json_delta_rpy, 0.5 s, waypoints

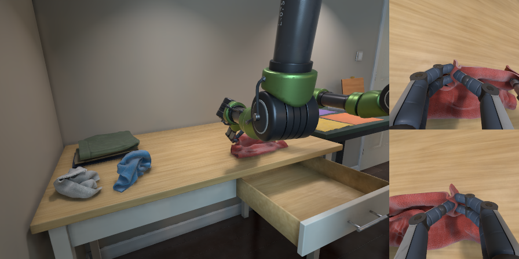R 595 -151 888, 61 7 -79, 4 -100 -5, 0, tips 0 -7 141, 12 8 145, -12 8 144. L 597 16 886, 59 -21 -78, 1 -96 27, 0, tips 0 7 142, 12 -9 145, -12 -8 144. Base. Camera -201 533 1184, 90 -36 -26, -38 -92 -5

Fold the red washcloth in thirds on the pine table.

{"right": {"position": {"x": -26.0, "y": 0.0, "z": -6.0}, "rotation": {"roll": 1.8, "pitch": -17.6, "yaw": 1.7}, "thumb": {"thumb_x": 0.0, "thumb_y": 17.3, "thumb_z": -9.2}, "index": {"index_x": 0.0, "index_y": -15.1, "index_z": -7.2}, "middle": {"middle_x": 0.0, "middle_y": -15.0, "middle_z": -7.0}}, "left": {"position": {"x": -21.5, "y": 0.3, "z": -4.0}, "rotation": {"roll": -3.5, "pitch": -17.8, "yaw": -3.4}, "thumb": {"thumb_x": 0.0, "thumb_y": -17.2, "thumb_z": -9.2}, "index": {"index_x": 0.0, "index_y": 15.9, "index_z": -7.5}, "middle": {"middle_x": 0.0, "middle_y": 14.3, "middle_z": -6.9}}, "base": {"forward": -0.3, "left": -0.3, "turn_left": 0.0}}
